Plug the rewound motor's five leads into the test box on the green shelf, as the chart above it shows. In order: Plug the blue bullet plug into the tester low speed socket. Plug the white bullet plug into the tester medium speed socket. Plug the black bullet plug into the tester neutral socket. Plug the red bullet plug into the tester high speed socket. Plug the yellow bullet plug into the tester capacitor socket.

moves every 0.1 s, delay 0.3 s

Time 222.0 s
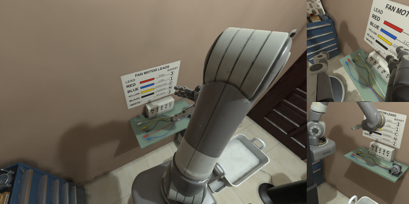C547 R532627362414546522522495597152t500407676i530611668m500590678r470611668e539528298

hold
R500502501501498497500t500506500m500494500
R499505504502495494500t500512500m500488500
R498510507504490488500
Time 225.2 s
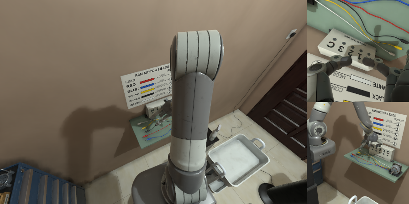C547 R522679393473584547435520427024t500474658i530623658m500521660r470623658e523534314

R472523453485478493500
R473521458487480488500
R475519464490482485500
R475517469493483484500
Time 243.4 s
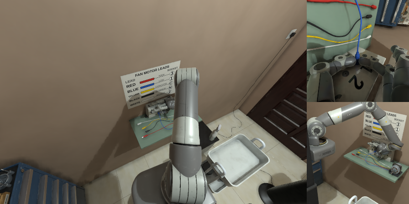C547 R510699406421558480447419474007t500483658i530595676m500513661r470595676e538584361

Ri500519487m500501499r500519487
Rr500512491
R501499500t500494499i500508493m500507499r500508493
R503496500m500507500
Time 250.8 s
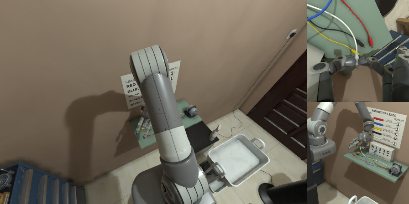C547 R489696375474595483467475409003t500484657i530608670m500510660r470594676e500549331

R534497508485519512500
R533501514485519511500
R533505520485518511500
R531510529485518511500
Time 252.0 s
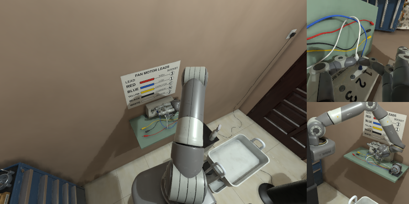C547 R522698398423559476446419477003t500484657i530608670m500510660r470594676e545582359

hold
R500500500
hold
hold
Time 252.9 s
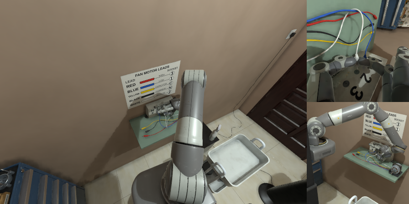C547 R521700403423559477445419477003t500484657i530608670m500510660r470594676e545586360

R499499506
R499498506
R499498506t500513493m500476483r500500501
R499499506
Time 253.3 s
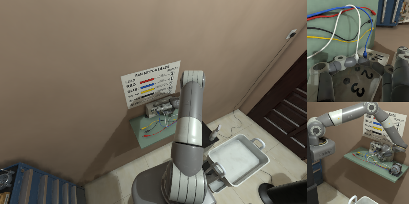C547 R520700406423559476443419484003t500484657i530608670m500510660r470595676e545587361

R499499506
R498499506
R498499506
R498500506
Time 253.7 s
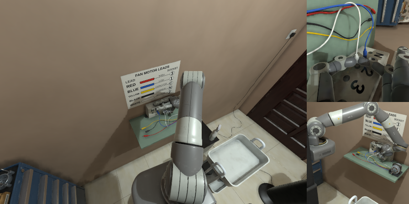C547 R520700408423559476443419484003t500484657i530608670m500510660r470595676e545588362

R498500506500500500500
R497499507
R497499508
R497500508
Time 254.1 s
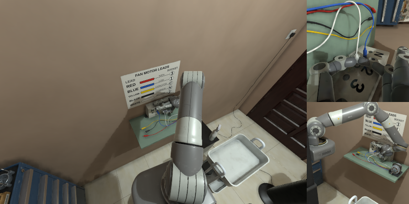C547 R520700409423560477443420484003t500484657i530608670m500510660r470595677e545588362

R497500507
R497500508
hold
R498500506
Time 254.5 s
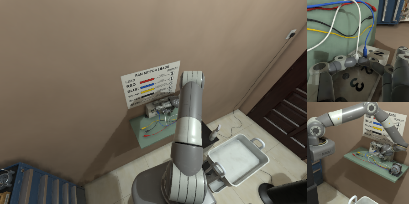C547 R519700410423560478442420483003t500484657i530608670m500510660r470595677e544588362

R499500503
R501500500
R501500499
hold
hold
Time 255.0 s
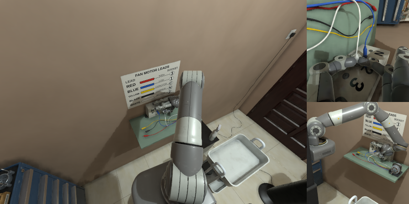C547 R519700410423560478442420483003t500484657i530608670m500510660r470595677e544588362

Rt500507496m500487492
Rt500500499m500499500
Rt500498500m500501500
Rt500497500m500503500
Rt500496500m500504499
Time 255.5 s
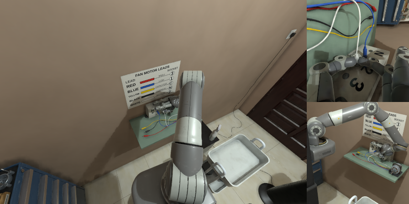C547 R520699409423560477442420483003t500484657i530608670m500510661r470595677e544588361

Rt500494501i500505497m500508499r500509496
Rt500496500i500507495r500517491
Rt500499501m500505500r500517490
Ri500512491r500514491
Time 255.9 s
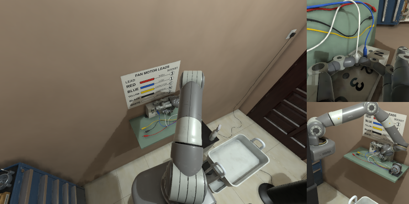C547 R520699409423560477442420483010t500480657i530608670m500514661r470595677e544588361

Rr500511492
R501499500t500497500i500509492m500503500r500511491
R503496500t500497500i500505496
R505490497i500505496
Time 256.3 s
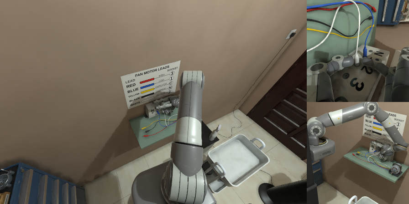C547 R520699409424560477442420483018t500478658i530617664m500519660r470614666e544588361

R508481493r500505496
R505476485503496499500i500502498
R497475474508488497500
R487480469511481495500i500502498r500504496
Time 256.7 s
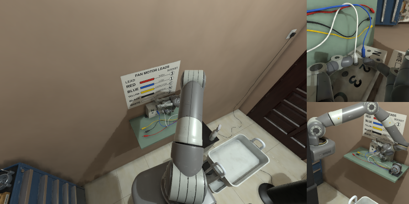C547 R521696408423560477443420484023t500476658i530623658m500522660r470619662e545587360

R482487470513477494500
R480494473514475493500i500503497r500503497
R479497475515474493500r500505496
R478499477515474493500
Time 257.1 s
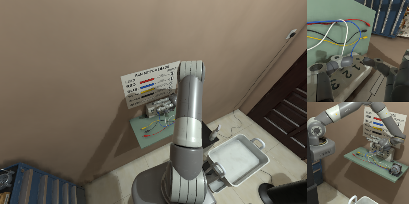C547 R519687397432567471444426462024t500475658i530622659m500522660r470622659e539573355

R478501478515475492500r500503497e468475477
R478504479515475492500
R479505480515475493500i500504496
R478506481515475493500
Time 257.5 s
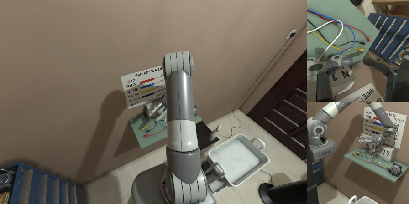C547 R511686386452581465459445427024t500475658i530622659m500522660r470625657e523560347

R478508482516475493500
R478511484516476493500
R479514485515476492500
R481517487515477493500
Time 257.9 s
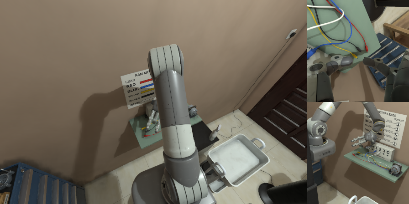C547 R502689378473592472487468406024t500475658i530622659m500522660r470625657e510551336

R483520489514478494500
R489519492511483495500
R494515496506491497500
R498509499
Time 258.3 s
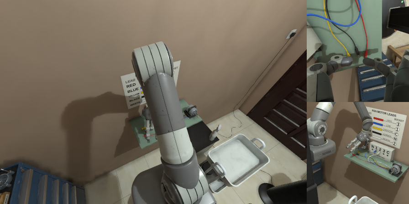C547 R493696372490599488521490403024t500475658i530622659m500522660r470625657e500546327

R500503500501500499500
hold
R499500499500500500500
hold
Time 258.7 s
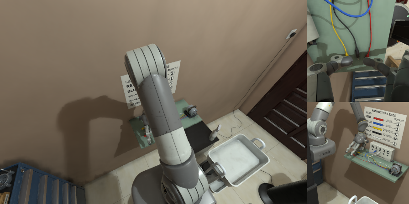C547 R491702370495600494533496406024t500475658i530622659m500522660r470625657e495547326

R500503500t500501500m500499500
R500508499500501500500
R500515498500502500500
R500522499500502501500
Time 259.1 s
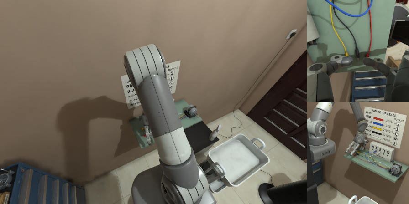C547 R491702370495600495533497406024t500475658i530622659m500522660r470625657e495547325

R500522499
R500517499501501500500
R500512500t500505500i500503497m500495500
R499508500
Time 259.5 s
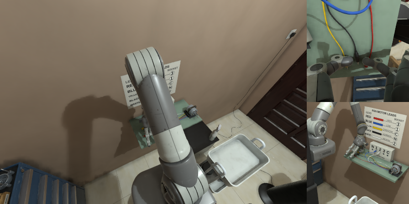C547 R491710370495600495530496405022t500476658i530622659m500521660r470625657e494550330

R500504500m500495500
R500503499t500503500i500503497m500495500
Rm500495500
R500503499499500500500t500503500m500495500
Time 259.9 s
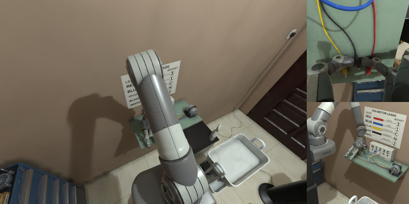C547 R491714370495600496530498405015t500479657i530622660m500518660r470625657e494554334

Rt500503501m500495501
Rt500499501m500499500
Rt500505498i500502498m500491495r500496503
Rt500511494i500498501m500482489r500493506
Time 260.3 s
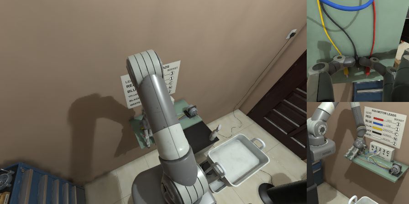C547 R491714370495600496530498405008t500481657i530621660m500513660r470625657e494554334

Rt500515492i500495504m500476484r500493506
Ri500493505m500478486r500492506
Rt500514493i500495504m500478486r500492506
Ri500497502r500492506
